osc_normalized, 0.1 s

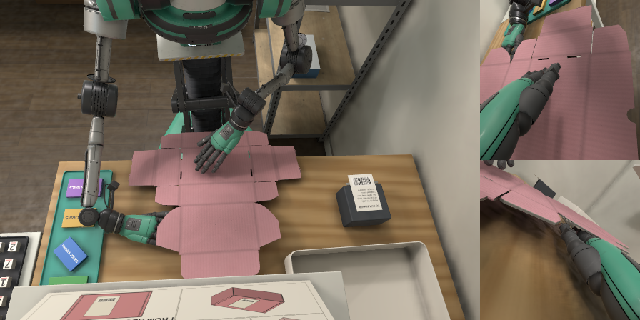R 587 -171 746, 15 50 -86, 24 82 52, 30, tips 56 104 74, 27 143 97, 5 153 102, -18 145 97, -39 121 88. L 358 31 803, -1 5 -100, -51 86 5, 29, tips 55 -104 74, 26 -142 99, 4 -153 102, -17 -145 97, -39 -121 88. Base. Camera 816 -26 1696, -42 11 -90, 15 99 5

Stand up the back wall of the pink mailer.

[0.000, 0.000, 0.000, 0.000, 0.000, 0.000, 0.37, 0.000, 0.000, 0.000, 0.000, 0.000, 0.000, 0.000, 0.000, 0.000, 0.000, 0.000, 0.000, 0.000, 0.000, 0.000, 0.034, -0.089, -0.048, -0.048, 0.008, 0.071, 0.40, 0.000, 0.000, 0.000, 0.000, 0.000, 0.000, 0.000, 0.000, 0.000, 0.000, 0.000, 0.000, 0.000, 0.000, 0.000, 0.000, 0.000, 0.000]
